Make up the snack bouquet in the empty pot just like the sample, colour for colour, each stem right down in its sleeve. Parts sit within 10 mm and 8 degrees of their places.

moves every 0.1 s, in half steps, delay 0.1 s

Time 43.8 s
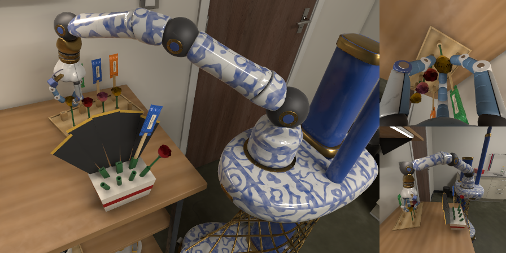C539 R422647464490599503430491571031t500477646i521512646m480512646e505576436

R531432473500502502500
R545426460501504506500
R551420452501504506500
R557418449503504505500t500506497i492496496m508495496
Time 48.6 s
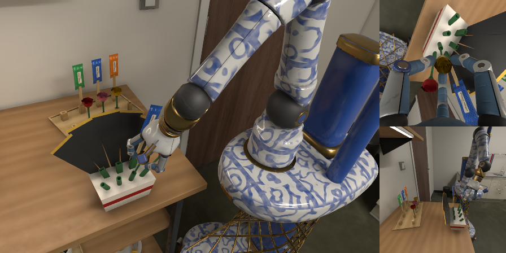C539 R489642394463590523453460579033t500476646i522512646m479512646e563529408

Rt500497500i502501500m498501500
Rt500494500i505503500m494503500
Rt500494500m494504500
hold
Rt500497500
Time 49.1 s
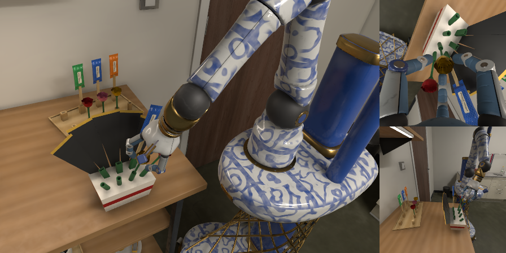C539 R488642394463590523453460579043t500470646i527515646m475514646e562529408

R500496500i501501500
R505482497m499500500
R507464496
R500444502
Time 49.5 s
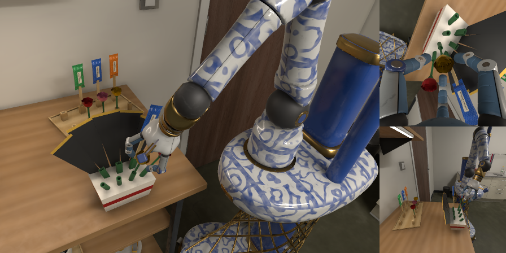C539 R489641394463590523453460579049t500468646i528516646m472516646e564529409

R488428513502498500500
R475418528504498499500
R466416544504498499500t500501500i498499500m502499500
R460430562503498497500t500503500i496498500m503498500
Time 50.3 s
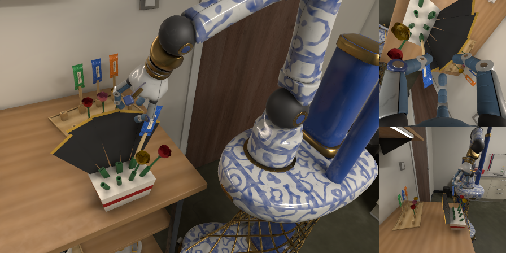C539 R478615412463590525450458576043t500470646i525514646m474514646e573527417

R467500603503496497500t500503499i496498499m504498499
R473506604503496497500t500500501i502501501m498501501
R477508605503496495500t500501500i498499500m502499500
R479510605501496496500t500500501i503501501m498501501
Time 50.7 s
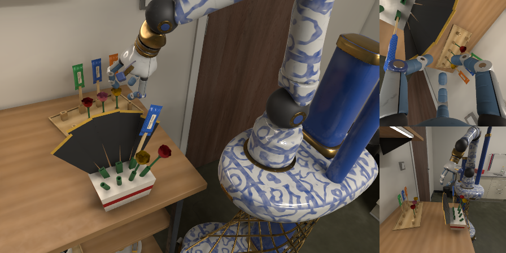C539 R471614434465590525446459573037t500472646i522513646m478513646e568527418

R479512605501496496500
R477512605501496496500
R475514605501496496500
R475514605499496496500
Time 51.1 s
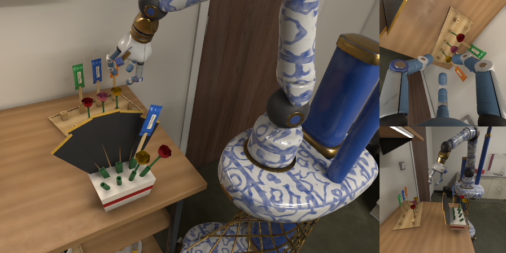C539 R467617457468592524442461572040t500472647i524514646m476514646e559529420

R477514605499496494500
R477512605499496494500
R477512605499496494500
R477514603497496495500
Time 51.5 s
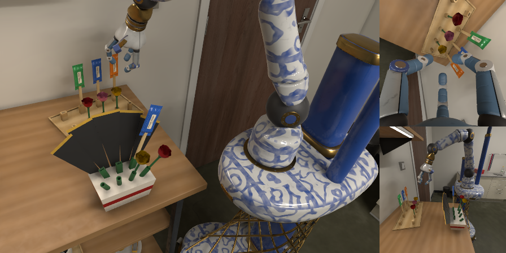C539 R461620482473594522438465570040t500472647i525514647m476514646e542536430

R473516602497496495500
R464520600497496497500
R459524597497496497500
R458526591497496497500
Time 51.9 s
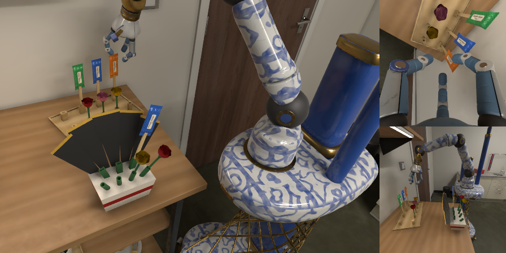C539 R456623501476595519435470570040t500472647i525514647m476514646e533545440

R460526582497498497500
R470522562498498498500
R478516540
R488508519
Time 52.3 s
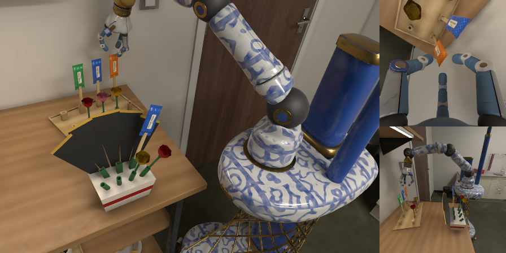C539 R449629518479597515433474569040t500472647i525514647m476514646e522561455

R497502505500500500500
R500498500
hold
hold
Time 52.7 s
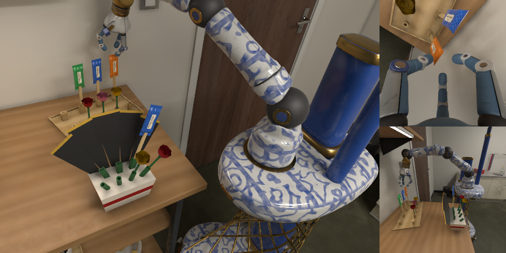C539 R447630521479597515432475569040t500472647i525514647m476514646e521565457

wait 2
R502504498
R505510495
R503528495
R502544498
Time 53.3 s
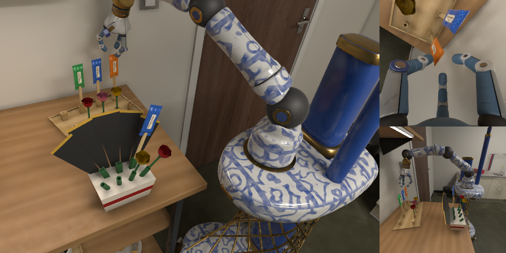C539 R448631520479597515432474569040t500472647i525514647m476514646e521564457

R500556500
R502558498i499500500
R505548495t500504499i495498499m505497499
R505534495t500501500i499500500m501500500
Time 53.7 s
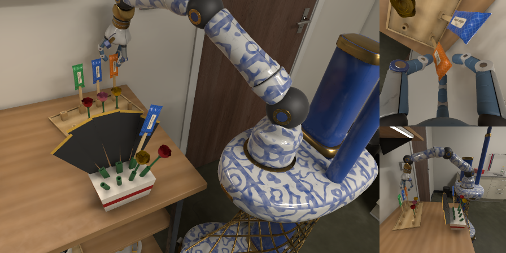C539 R448642520479597515432475569040t500472647i525514647m476514646e520566457

R503518497
hold
hold
Rt500503500i498499500m502499500
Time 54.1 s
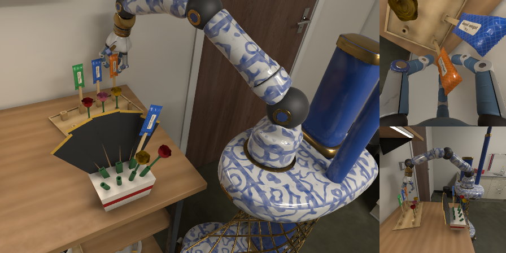C539 R448647519479597515432474569038t500473647i523514646m477514646e520566457

Rt500505500i496498500m504498500
Rt500505500
Rt500505500i496498500m504497500
Rt500505500i499499500m501499500
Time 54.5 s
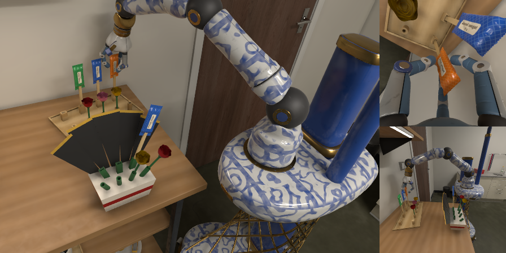C539 R448647519479597515432474569031t500478647i521512647m480512647e520566457

Rt500505500i501500500m499500500
Rt500505500m499500500
Rt500505500
Rt500505500
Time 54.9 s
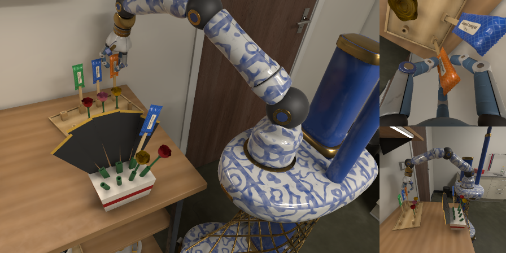C539 R448647519479597515432474569027t500484647i521512647m479512647e520566457

Rt500505500i499500500
Rt500505500
Rt500503500
Rt500502498i495496498m505497498
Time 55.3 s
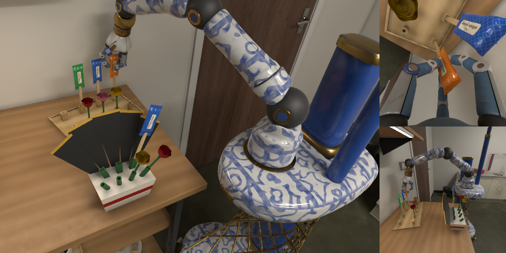C539 R448647519479597515432474569024t500489647i521513647m479512647e520566457

Rt500505497i491493496m510494496
Rt500507495i488492494m513493494
Rt500508496i489494495
Rm511494495
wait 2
R502476500
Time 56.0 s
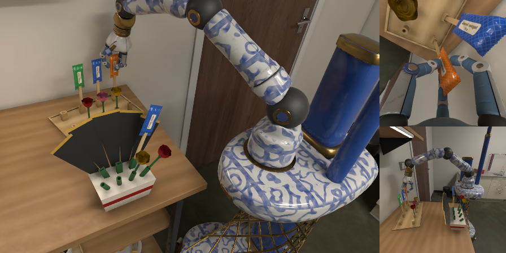C539 R448647519479597515432475569021t500489646i520512646m481511646e520566457

R502454500
R502438498502500500500
R503434493
R521434475502502498500
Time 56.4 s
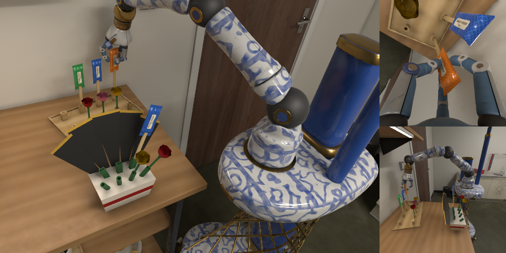C539 R449639519479596515432474569021t500489646i520512646m481511646e521564456

R543440454503502495500
R559448432503502493500
R563458419503504493500
R557464410503506493500
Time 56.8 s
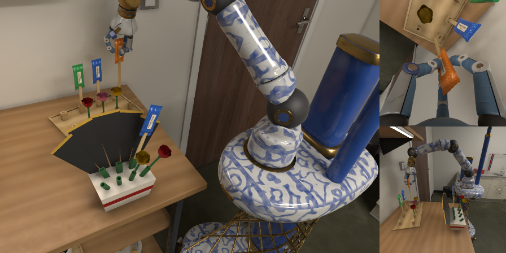C539 R456626510481597517432474569021t500489646i520512646m481511646e528551447

R546466400502504491500
R523466395502504491500
R499466392501506494500
R481464394501506494500
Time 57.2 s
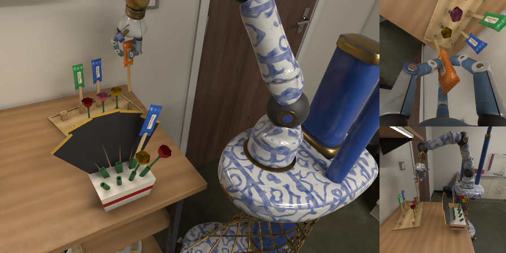C539 R465619490485597521434475570021t500489646i520512646m481511646e539539432

R472460396501506494500
R466456399499506494500
R465456401
R465452403499504496500
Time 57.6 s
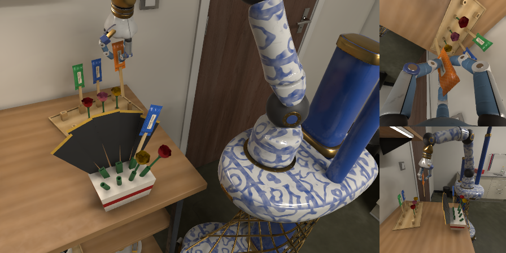C539 R460610468490597522436477573021t500489646i520512646m481511646e540537423

R469448404498506498500
R474442405498506498500
R480438408496506499500
R491438408496506499500
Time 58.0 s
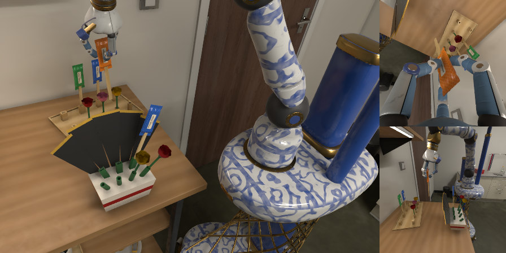C539 R454599448492597521439479576021t500489646i520512646m481511646e538538417

R501440408496506501500
R517452406496504501500
R531472407494504501500
R546510417493504504500
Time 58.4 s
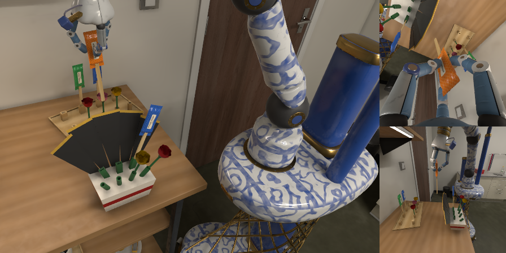C539 R454587428493598519442480579021t500489646i520512646m481511646e539538412

R551548432493504504500
R549576451494506501500
R539594463492504502500
R529600475493504504500
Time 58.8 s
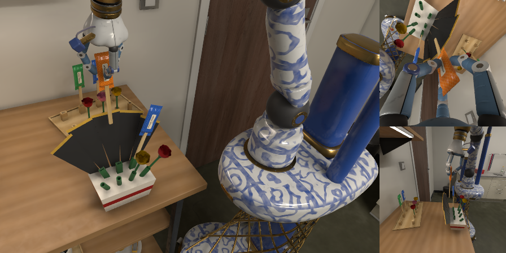C539 R464595413491598515445482582021t500489646i520512646m481511646e550533409

R525594484493504504500i491493495m510494495
R516574490495502503500
R507550496
R502526500
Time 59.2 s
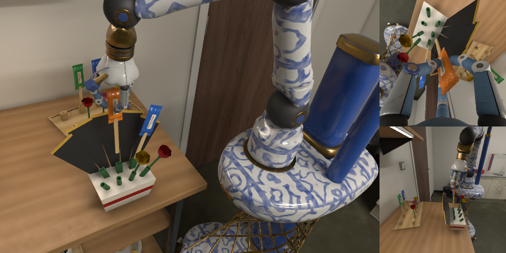C539 R469615408489599511447485584021t500489646i520511646m481511646e553532410

Ri490495496m509494496
hold
hold
hold
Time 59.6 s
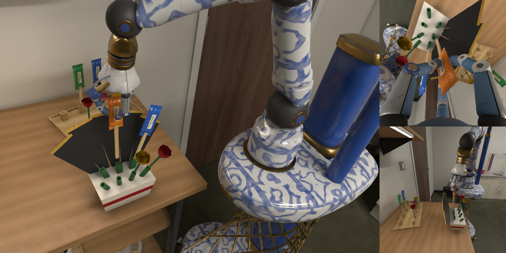C539 R469618408489599511447485584021t500489646i520511646m481510646e553532409

R502506498497498497500
R502512498496494493500
R500512498
R500512500
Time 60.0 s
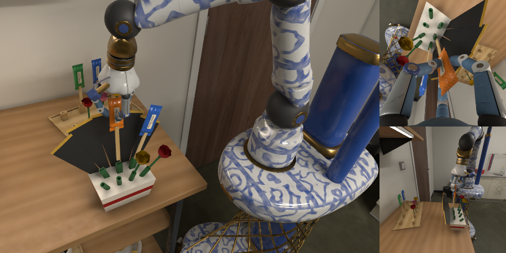C539 R469619408491599509445487583021t500489646i519511646m481510646e552532409

R502516500500500498500
R502520500
R500526500
R502532498
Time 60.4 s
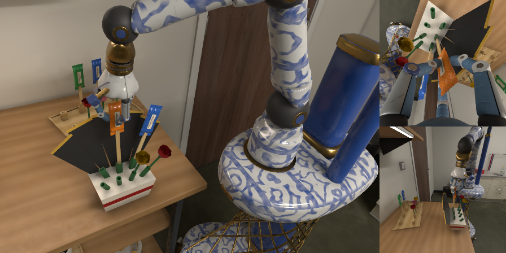C539 R469623408493599509445489582021t500489646i519511646m481510646e550533409

R502534498
R502528498e491504504
R502516500
hold
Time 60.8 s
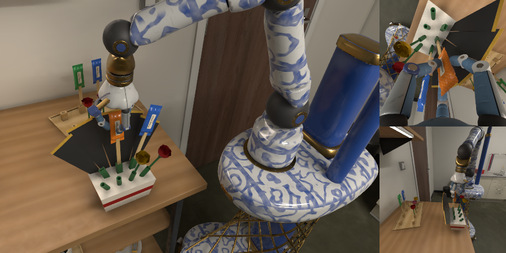C539 R469629407492599509444489582020t500489646i519511646m481511646e548534408

hold
Ri492493496m509493495
Rt500505498i494495498m507494497
Rt500502499i498498499m502498499
Rt500499500i500501500m499500500
Ri501501500m499501500
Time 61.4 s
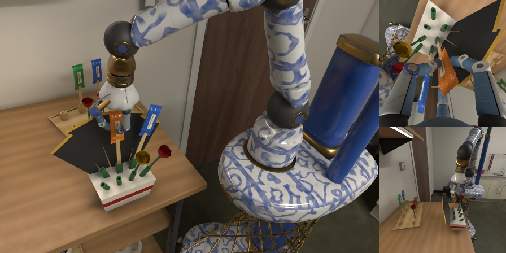C539 R470630407492599508444489582021t500489646i519512646m481511646e548534409

Rt500498500i502501500m498501500
Rt500498500i502501500m498501500
Rt500492500i505502500m495503500
Rt500487500i505502500
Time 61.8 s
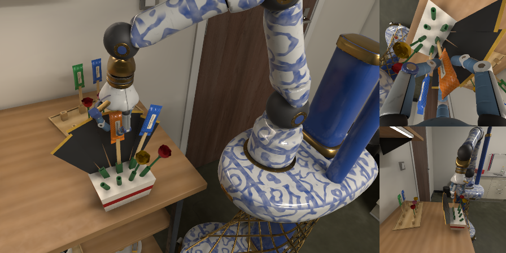C539 R470630407493599509444489582026t500487646i521514646m479512646e548534409

Rm497501500
Ri501500500m500500501
R498496500t500495501i501500501m500500501
R498480502i500499500
